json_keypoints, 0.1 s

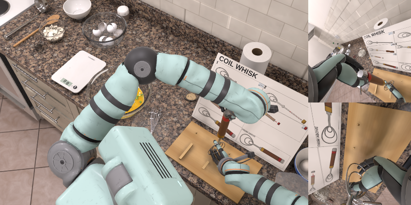R 452 4 83, 56 82 -11, -6 -9 -99, 41, tips 15 14 105, 19 72 106, 4 64 107. L 447 -11 334, 0 0 -100, -57 -82 0, 22, tips 13 -22 105, 18 -56 106, 3 -56 106. Base. Camera -136 -192 1197, 45 37 -81, 61 -79 -2
{"right": {"points": [384.6, -94.4, 96.7, 453.5, 7.1, 113.6, 449.7, 1.3, 52.6], "thumb": [14.8, 13.9, 105.1], "index": [18.9, 72.1, 106.0], "middle": [3.6, 64.0, 107.2]}, "left": {"points": [446.5, -10.6, 454.1, 435.1, -28.3, 334.2, 458.9, 5.9, 334.1], "thumb": [12.7, -21.8, 105.1], "index": [17.8, -56.3, 106.1], "middle": [3.2, -56.0, 105.6]}, "base": [0.0, 0.0, 0.000]}

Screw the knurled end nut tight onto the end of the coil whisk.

{"right": {"points": [384.4, -94.2, 97.3, 452.9, 6.7, 106.6, 449.9, 2.2, 60.3], "thumb": [15.0, 30.7, 102.8], "index": [18.0, 61.0, 105.8], "middle": [4.1, 54.9, 105.4]}, "left": {"points": [446.6, -10.4, 454.4, 438.3, -20.6, 334.4, 455.4, -1.1, 334.4], "thumb": [13.2, -27.2, 103.6], "index": [17.8, -51.3, 104.6], "middle": [3.2, -55.0, 104.6]}, "base": [0.1, 0.0, 0.000]}
